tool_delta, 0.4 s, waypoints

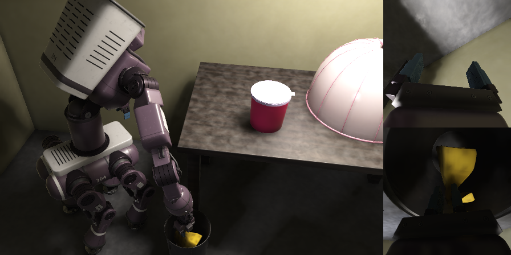R -38 1628 1080, 0 100 0, 75 0 66, 20. L -438 1462 1849, -1 100 0, -59 -1 80, 94. Camera 1885, 0 65 76, 100 0 0

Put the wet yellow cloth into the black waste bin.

R503502529500500500480 L500500500
